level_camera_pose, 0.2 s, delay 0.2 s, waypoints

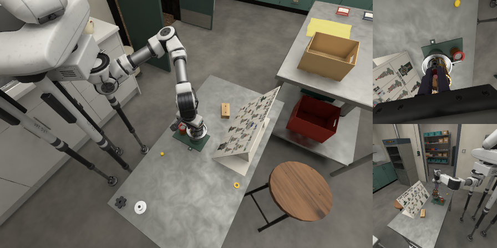R -10 724 449, 7 99 11, -84 0 54, 12. Base. Camera 928, -4 84 54, 100 5 0
R498681362507599511416500554012 B500500500

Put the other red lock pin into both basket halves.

R498686362507599511416500554007 B500499500
